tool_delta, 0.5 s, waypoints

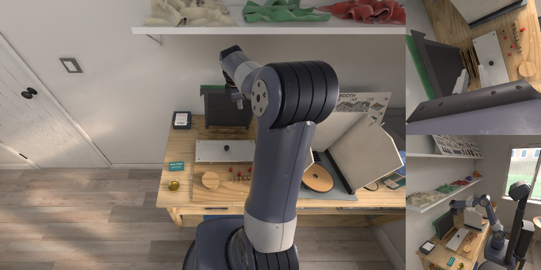R 165 432 567, 32 94 16, -4 18 -98, 26. Base. Head 0 49. Camera 786, 0 75 66, 100 0 0

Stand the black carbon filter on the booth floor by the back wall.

R483348546501500498500 B500500500
